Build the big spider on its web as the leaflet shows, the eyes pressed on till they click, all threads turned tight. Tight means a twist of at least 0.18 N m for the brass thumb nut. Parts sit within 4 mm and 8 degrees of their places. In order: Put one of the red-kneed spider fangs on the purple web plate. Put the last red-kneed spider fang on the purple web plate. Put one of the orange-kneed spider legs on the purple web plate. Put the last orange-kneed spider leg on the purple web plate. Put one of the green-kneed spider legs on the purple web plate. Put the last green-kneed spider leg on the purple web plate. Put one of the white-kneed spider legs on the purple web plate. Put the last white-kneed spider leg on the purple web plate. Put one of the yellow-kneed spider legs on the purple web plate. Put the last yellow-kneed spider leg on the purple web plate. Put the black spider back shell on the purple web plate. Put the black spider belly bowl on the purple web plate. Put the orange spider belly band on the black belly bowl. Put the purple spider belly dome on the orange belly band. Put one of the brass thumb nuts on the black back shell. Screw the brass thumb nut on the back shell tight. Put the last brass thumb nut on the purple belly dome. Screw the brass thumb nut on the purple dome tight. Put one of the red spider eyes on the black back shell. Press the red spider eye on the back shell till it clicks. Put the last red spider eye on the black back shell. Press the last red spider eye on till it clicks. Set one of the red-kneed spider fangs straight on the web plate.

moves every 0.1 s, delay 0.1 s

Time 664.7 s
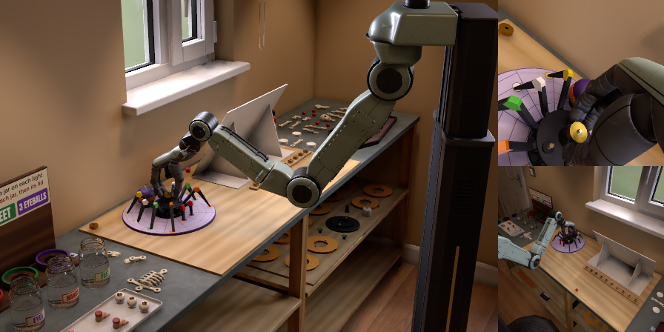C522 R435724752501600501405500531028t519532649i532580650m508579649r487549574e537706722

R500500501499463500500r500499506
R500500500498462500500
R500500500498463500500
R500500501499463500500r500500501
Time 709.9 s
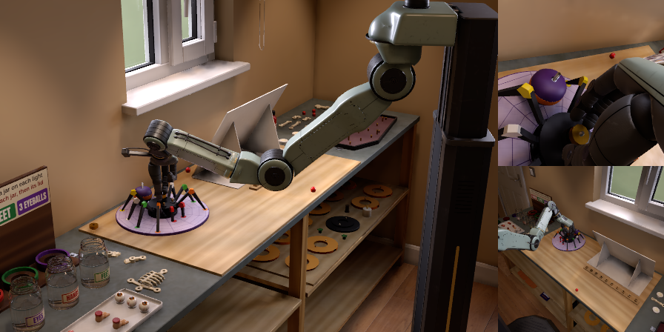C522 R429722752500600500502500600031t520531648i530581650m508582650r487549580e515689713

R492480496500495500500t500498500i500502500
R481480491500488500500
R471483485500480500500m500501500
R465487481500473500500
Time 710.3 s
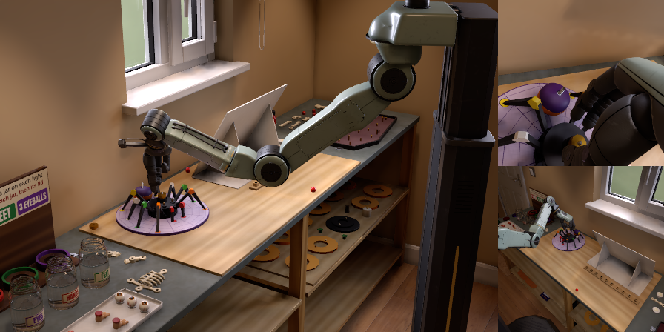C522 R421714748500600500484500599034t519529648i530583650m508583650r487549580e511685712

R461491480499469500500
R460494480499467500500
R460496480500467501500
R460498480500468502500
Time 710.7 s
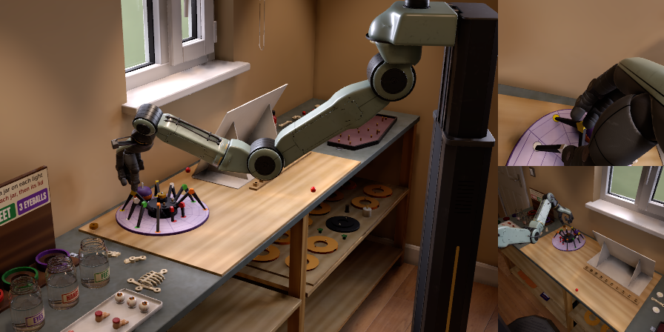C522 R403711739501600501440500580035t520529648i530583650m508583650r487549580e506679712

R461500481499468501500
R462502482499468501500
R466503484499470502500
R472504486499474502500
